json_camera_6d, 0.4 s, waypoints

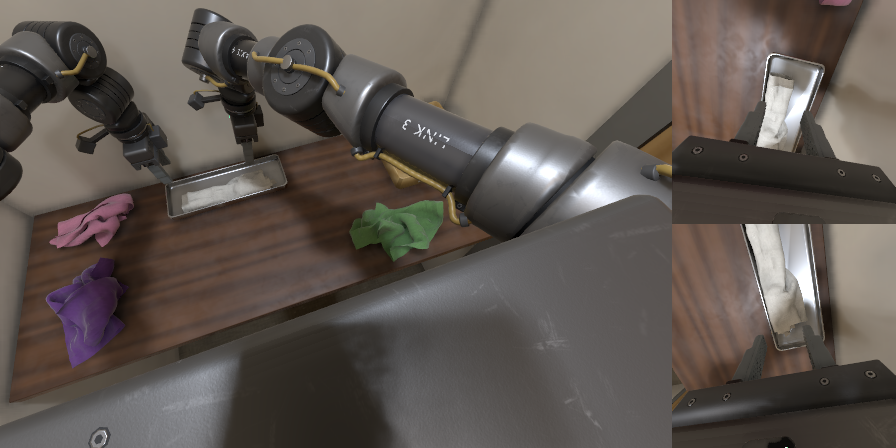R -220 -184 724, -14 50 85, -33 -84 44, 49. L -404 -128 695, 0 46 89, -32 -84 43, 47. Base. Camera 710, 0 -46 -89
{"right": {"position": [-0.220, -0.184, 0.724], "rotation": [-0.933, 0.218, -0.287, -0.329, -0.837, 0.437], "gripper": 0.049}, "left": {"position": [-0.404, -0.128, 0.695], "rotation": [-0.946, 0.289, -0.149, -0.325, -0.842, 0.431], "gripper": 0.047}, "base": [0.000, 0.000, 0.000]}

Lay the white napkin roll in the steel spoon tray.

{"right": {"position": [-0.219, -0.137, 0.815], "rotation": [-0.933, 0.218, -0.287, -0.330, -0.837, 0.437], "gripper": 0.049}, "left": {"position": [-0.404, -0.080, 0.786], "rotation": [-0.946, 0.289, -0.149, -0.325, -0.841, 0.434], "gripper": 0.047}, "base": [0.000, 0.000, 0.000]}
